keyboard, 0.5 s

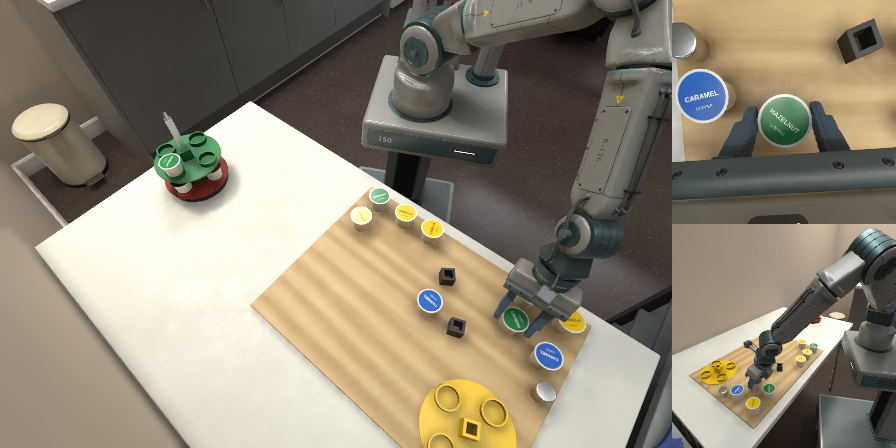R 324 696 222, -23 93 -30, -79 0 61, 51. Base. Camera 743, -2 84 54, 100 3 0

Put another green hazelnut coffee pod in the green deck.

> a2 r9 w2 x5
